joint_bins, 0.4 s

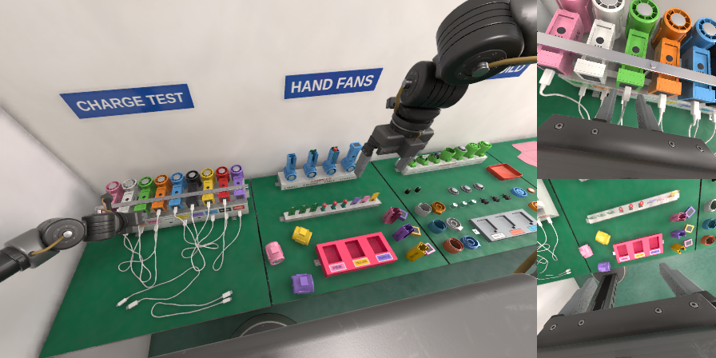R joints -35 134 39 127 -63 23 160, 416 -358 479, 0 0 -100, 1 -100 0, 110. L joints 42 56 -68 93 -28 -37 95, 595 415 168, 62 1 -79, 2 -100 0, 33. Torso joints 925. Base. Camera 128 -14 838, 64 -12 -76, -18 -98 0

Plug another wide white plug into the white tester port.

128 128 128 128 128 128 128 255 109 151 130 172 136 109 140 78 128 128 128 128
